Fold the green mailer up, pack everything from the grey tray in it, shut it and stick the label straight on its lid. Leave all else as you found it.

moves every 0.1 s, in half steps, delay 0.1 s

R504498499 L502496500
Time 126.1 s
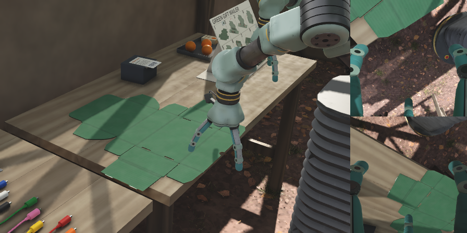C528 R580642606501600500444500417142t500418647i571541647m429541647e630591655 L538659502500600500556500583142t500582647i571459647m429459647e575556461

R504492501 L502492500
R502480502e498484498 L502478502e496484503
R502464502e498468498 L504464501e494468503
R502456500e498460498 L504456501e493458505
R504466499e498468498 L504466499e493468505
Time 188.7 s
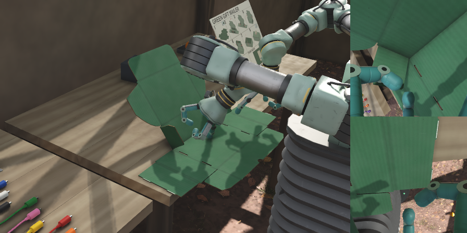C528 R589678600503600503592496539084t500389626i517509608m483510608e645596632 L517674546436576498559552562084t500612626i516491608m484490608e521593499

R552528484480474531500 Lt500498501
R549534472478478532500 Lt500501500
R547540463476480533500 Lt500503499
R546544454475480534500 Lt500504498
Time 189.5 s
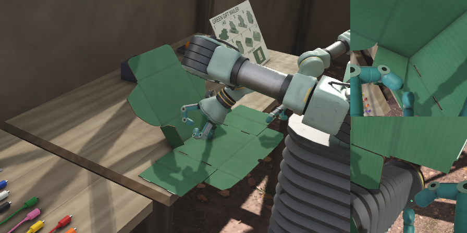C528 R606691590469591472570542557084t500389626i517509608m483510608e684609630 L517674547435576498559552562084t500612626i516491608m484490608e521593499

R526560432473488535500
R514574425475492531500 Lt500501500
R499582423477498527500e455562504
R484580426481502522500e451576502 Lt500500499
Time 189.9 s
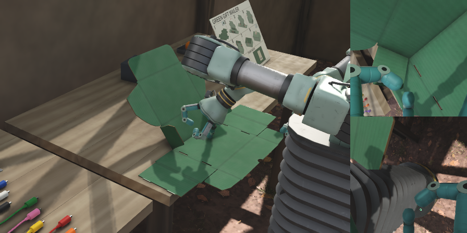C528 R610702577455577455555564553084t500389626i517509608m483510608e689615627 L517674547435576498559552562084t500612627i516491608m484490608e521593499

R475572435483506518500 Lt500499499
R462556448486510515500
R444540468491514511500 Lt500497501
R442504489496512505500 Lt500499500
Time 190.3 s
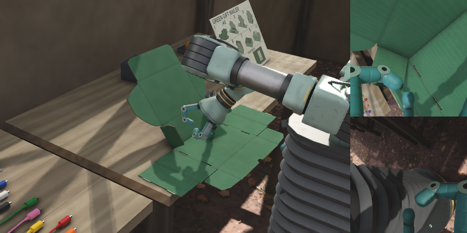C528 R606715566445566448548575545084t500389626i517509608m483510608e682629626 L517674547436576498559552562083t500610626i516491608m484490608e521593499

R455462504502508499500 Lt500502499
R472424516504498492500 Lt500504498
R481408522504488485500t500499500
R485408525501484477500t500497498 Lt500504498
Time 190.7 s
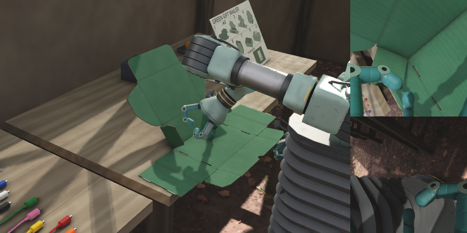C528 R598712565442565451550576542083t500390628i517510608m483510608e683634624 L518674547436576498559552562083t500610627i516491608m484490608e521593499

R490420521498488468500t500495496 Lt500504497
R497432517495492460500 Lt500505497
R503438515495496457500t500497497 Lt500504497
R500440517500498457500t500498498 Lt500502498
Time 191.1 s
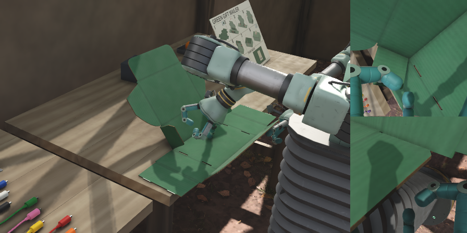C528 R597698569458574447559567546083t500390628i517510608m483510608e678623629 L517674547435576498559552562084t500612626i516491608m484490608e521593499

R495444525509498460500t500500498 Lt500499499
R488446532520496465500t500500498 Lt500498500
R483450538528494469500t500500498 Lt500497501
R476450540534494472500t500498498 Lt500497501
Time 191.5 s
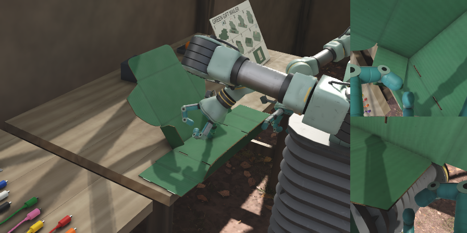C528 R597690574477584450571549550081t500392629i517510608m483510608e670617632 L518674547435576498559552562083t500611626i516491608m484490608e521593499

R472450541535496474500t500495497 Lt500499501
R464452536536494475500t500494496 Lt500502500
R456458528539492479500t500494496 Lt500502500
R449466520540488480500t500494496
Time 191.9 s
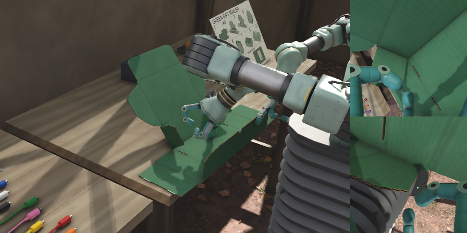C528 R594682581493594468575526561083t500390628i517510608m483510608e657610633 L518674547435576498559552562083t500610627i516491608m484490608e521593499

R445470515541486482500 Lt500502500
R439474513540486485500
R430480507540484488500t500501500
R424492506537484490500t500502501 Lt500500501
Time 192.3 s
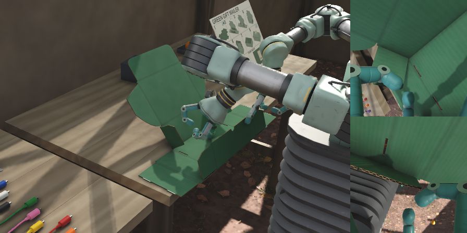C528 R585677584504600491571504571086t500386625i517510608m483510608e637602631 L517674547435576498559552562084t500611627i516491608m484490608e521593499

R424510506533486488500t500502501 Lt500499500
R440518507524490489500t500503501 Lt500500499
R465514505t500503501 Lt500500498
Rt500504502 Lt500498500
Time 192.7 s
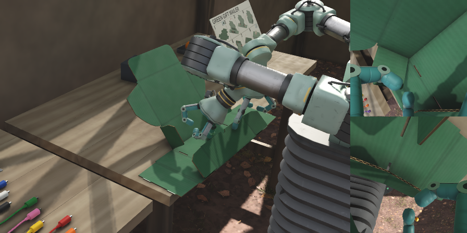C528 R573676585510599509562487577084t500388626i517509608m483510608e618597624 L517674547435576498559552562084t500612627i516491608m484490608e521593499

Rt500502501 Lt500497501
R509504506505512497500t500499500
R541488504498518497500t500497499 Lt500501500
R572482502490524500500t500496498 Lt500504498
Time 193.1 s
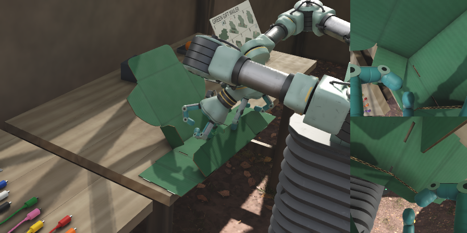C528 R572676585508599509560488579083t500390626i517509608m483510608e618597624 L518674547435576498559552562082t500609627i516491608m484490608e521593500

R589488500481524503500t500497498
R593502498474522508500t500499499 Lt500504498
R592514496469518511500t500502501 Lt500504498
R586522492467516512500t500504502
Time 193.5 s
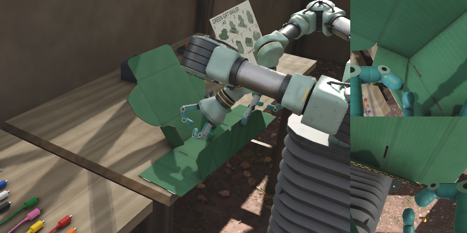C528 R585675585506600498569498572086t500385624i517509608m483510608e634599630 L517675547436576498559551562084t500612626i516491608m484490608e521593499

R580532487467514515500t500504502 Lt500501498
R578536493474510515500t500504501 Lt500500499
R581536513485504513500t500502501
R578538534495498511500t500498499 Lt500497501
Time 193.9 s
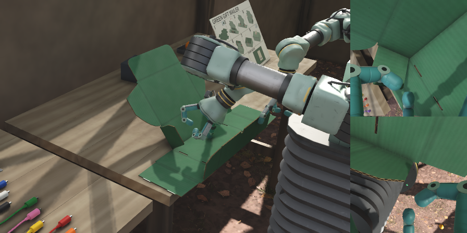C528 R599680583496598479574517565083t500391627i517509608m483510608e658607633 L517674547435576498559552562085t500613626i516491608m484490608e521593499

R569544548
R551540543t500497499 Lt500497501
R526524528
Lt500502499
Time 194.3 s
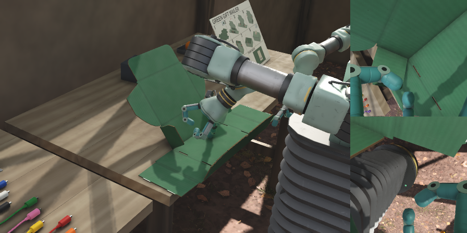C528 R611687590491597476573522565084t500389626i517509608m483510608e677610631 L518674547435576498559552562083t500610627i516491608m484490608e521593499

R500500500 Lt500504498
hold
Lt500504498
Lt500504498
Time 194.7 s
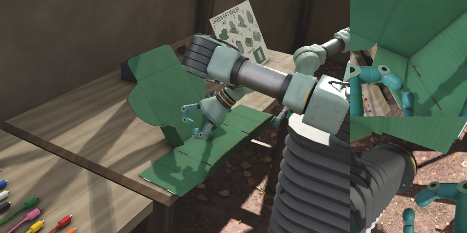C528 R612689591492597476573522565084t500388626i517509608m483510608e679610631 L517674547435576498559552562084t500611626i516491608m484490608e521593499

R499498503 Lt500504498
R489490519504500499500 Lt500503498
R475480538509502496500 Lt500500499
R458468548514502493500e452480511 Lt500501498
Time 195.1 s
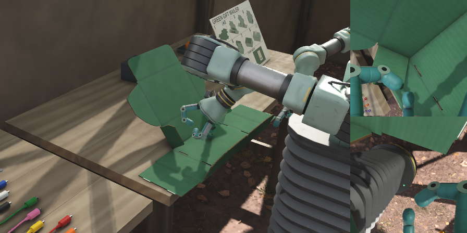C528 R612688592492597477573522565084t500388626i517509608m483510608e679610631 L517674546435576497558552562085t500613627i516491608m484490608e521593499

R445462547519502489500e428470515 Lt500500499
R433458536524502486500t500501500e401468514 Lt500498500
R425456524527502482500 Lt500498500
R420460506523500480500t500501500 Lt500497501
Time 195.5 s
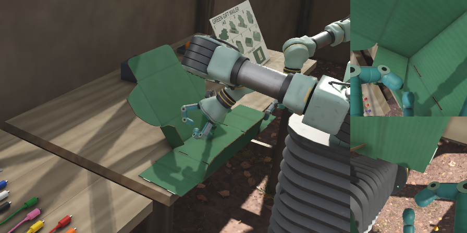C528 R604683600497599487574511566084t500389627i517510608m483510608e668605633 L517674547435576498559552562084t500611626i516491608m484490608e521593499

R419466487519500478500 Lt500499501
R426478463511504473500t500498499 Lt500501499
R441490441504510471500t500496498 Lt500504498
R463506424493518476500t500495497
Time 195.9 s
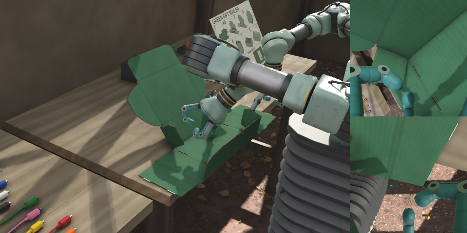C528 R590677600510599499575493566083t500390627i517509608m483510608e644600632 L518674547436576498559552562083t500610627i516491608m484490608e521593499

R485520414486524483500 Lt500504498
R504534413483520492500t500499499 Lt500504498
R514538421486512500500t500502501
R512528446489504502500t500503501 Lt500502498
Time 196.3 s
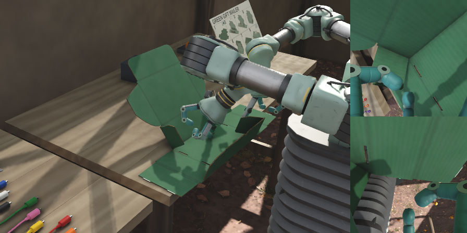C528 R586680586522597492581487557085t500386625i517509608m483510608e630605629 L517674547436576498559552562085t500613626i516491608m484490608e521593499

R507512478t500503501 Lt500499499
R495496525503498501500t500504501 Lt500499500
R488488564509494499500t500502501 Lt500497501
R491486586513486505500t500499500 Lt500496501
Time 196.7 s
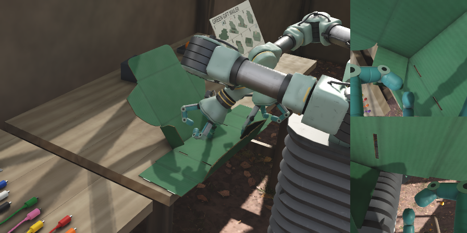C528 R588683580521597488582490557083t500390627i517509608m483510608e630608629 L517674547435576498559552562084t500612626i516491608m484490608e521593499

R500488589513480513500t500496498 Lt500497501
R526492581510482525500t500496498 Lt500499500
R546494568503490529500t500498499 Lt500504499
R544494543500496524500
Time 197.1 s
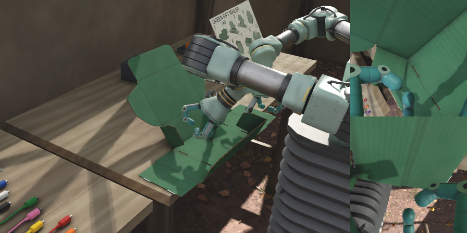C528 R587681595515599496577491563084t500388626i517509608m483510608e637604631 L518675548436577498559551562082t500609627i516491608m484490608e521593500

Rt500501501 Lt500504498
Lt500505497
Lt500503497
Lt500502498
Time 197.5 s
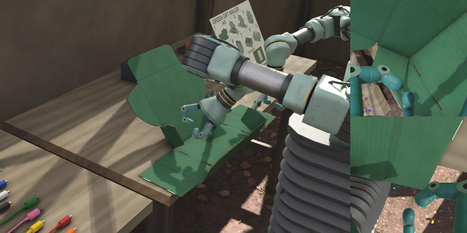C528 R592681601504600496576500565084t500388626i517509608m483510608e651604633 L517674547435576497558552562084t500612626i516491608m484490608e521593499

Lt500499499
R503498501 Lt500497501
R505470504504500499500 L504498495t500496501
R510426510510498500500 L502468492t500497501
